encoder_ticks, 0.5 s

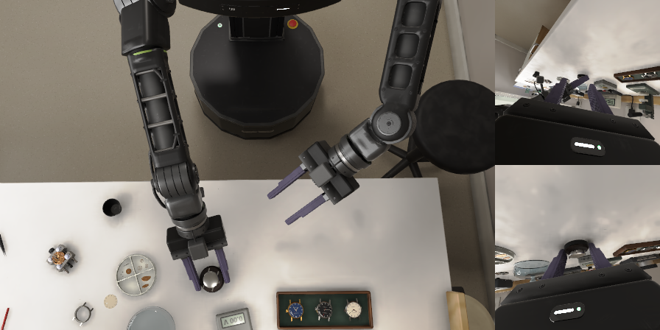R joints -1 66 7 44 -25 26 -4, 870 -119 17, 71 18 -68, -25 97 0, 52. L joints -6 42 -6 76 46 41 -89, 726 33 107, 45 -68 -58, 83 56 0, 50. Torso joints 528. Camera 828 -31 881, -23 -1 -97, 1 100 -1
2040,2801,2127,2553,1766,2340,2005,52,1984,2523,1985,2910,2575,2512,1031,50,528

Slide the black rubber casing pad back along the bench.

2041,2804,2127,2551,1766,2339,2004,72,1983,2524,1984,2909,2574,2513,1032,50,528
